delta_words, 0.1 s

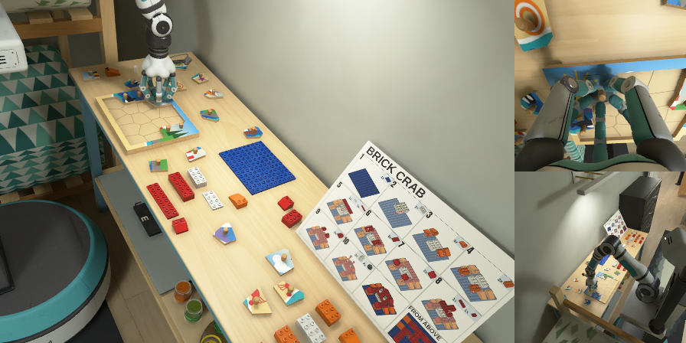R -212 751 1149, 0 100 -1, -42 -1 -91, 28, tips 0 -21 147, 21 -7 146, 13 18 146, -13 18 146, -21 -7 146. Base. Camera 792, 11 67 74, 99 -16 0

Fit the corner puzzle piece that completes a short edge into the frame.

R up 19 tipaway 0 open 17t500490500i509498500m505507501r495507500l490496500 B500500500
